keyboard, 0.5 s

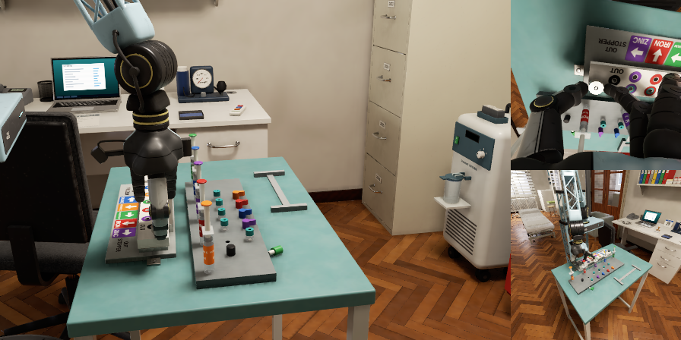R -179 404 852, 0 100 0, -24 0 97, 26, tips 0 -26 175, 30 116 165, 0 24 178, -30 116 164. Camera 466, 0 34 94, 100 1 0

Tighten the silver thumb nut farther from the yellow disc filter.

> a1 r1 q46 x3 thumb 0 1 1 index 0 8 -8 middle 0 -1 0 ring 0 9 -7
